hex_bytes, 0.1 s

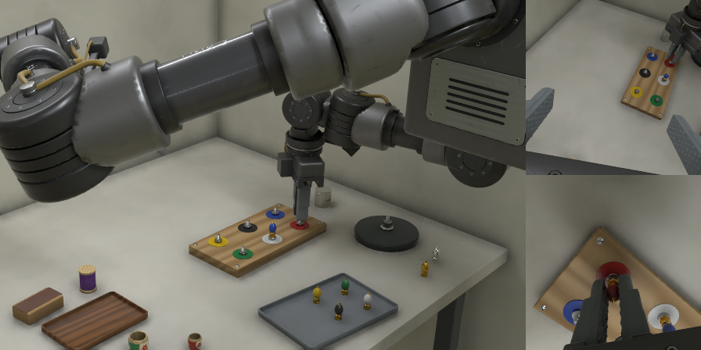R 91 723 1429, -1 100 0, 21 1 -98, 12. L -189 492 1213, 28 61 74, 90 11 -43, 110. Base. Camera 771, 1 42 91, 100 -3 0

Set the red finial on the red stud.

7FF7FF8007ED80FA97FFC800800800800800800000800800800
